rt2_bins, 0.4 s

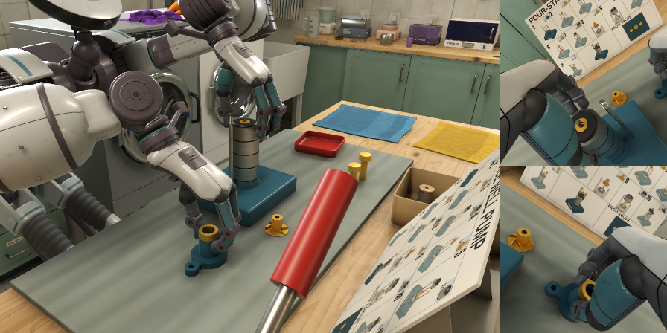R 719 -370 962, 3 1 -100, 98 -22 3, 24, tips 22 36 152, 33 78 154, 9 83 154. L 700 -156 1089, 0 0 -100, -97 25 0, 69, tips 21 -14 153, 33 -103 154, 9 -103 154. Camera 988 -890 1374, -32 84 -44, 93 36 1

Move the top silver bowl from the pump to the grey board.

0 128 128 128 128 128 128 235 128 120 131 129 132 129 128 133 130 128 127 126 128 128 128 118 128 124 128 128 131 128 128 130 128
